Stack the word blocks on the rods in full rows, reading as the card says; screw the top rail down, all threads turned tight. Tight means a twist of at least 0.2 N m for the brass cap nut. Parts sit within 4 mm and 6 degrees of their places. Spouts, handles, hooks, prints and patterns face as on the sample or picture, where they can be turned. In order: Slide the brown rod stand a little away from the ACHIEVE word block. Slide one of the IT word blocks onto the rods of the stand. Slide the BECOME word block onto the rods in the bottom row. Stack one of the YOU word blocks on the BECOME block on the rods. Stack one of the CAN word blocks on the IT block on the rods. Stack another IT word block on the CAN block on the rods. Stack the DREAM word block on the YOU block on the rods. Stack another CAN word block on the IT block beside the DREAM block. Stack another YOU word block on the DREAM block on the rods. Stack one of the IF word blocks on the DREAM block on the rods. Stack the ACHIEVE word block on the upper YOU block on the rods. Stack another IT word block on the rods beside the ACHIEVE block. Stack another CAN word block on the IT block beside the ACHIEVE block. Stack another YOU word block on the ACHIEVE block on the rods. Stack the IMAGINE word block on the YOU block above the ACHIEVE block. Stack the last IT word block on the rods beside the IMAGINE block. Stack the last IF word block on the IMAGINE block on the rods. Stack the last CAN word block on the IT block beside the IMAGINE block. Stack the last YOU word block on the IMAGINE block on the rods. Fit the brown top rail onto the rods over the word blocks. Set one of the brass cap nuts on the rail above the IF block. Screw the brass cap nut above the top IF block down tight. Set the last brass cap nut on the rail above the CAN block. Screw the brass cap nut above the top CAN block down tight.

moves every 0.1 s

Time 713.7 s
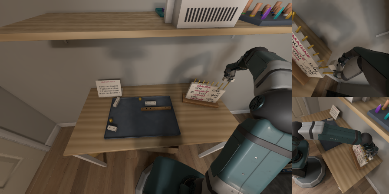C549 R641604380532595494514502599020t515529625i524564626m506563625e577549278 E526549

hold
R500502499501501500500
R500504500
R500504500502501500500
R500504500502501500500
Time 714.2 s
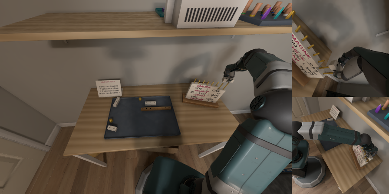C549 R641605380532595496515500599020t515529625i524564626m506563625e577548278 E526549

R500504499
R500504499
R500504500
R500504500t502512497
hold
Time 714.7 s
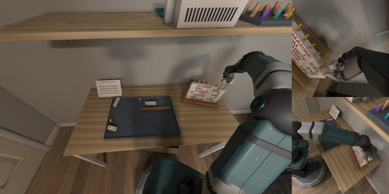C549 R641607380532595496515499599020t515529625i524564626m506563625e577548278 E526549

hold
hold
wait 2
R500503500
R500507500499500500500
R500509500
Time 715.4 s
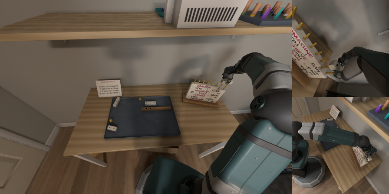C549 R641609380532595496515499599020t515529625i524564626m506563625e577548278 E526549

R500508500
R500505500
hold
hold
hold
R500504500
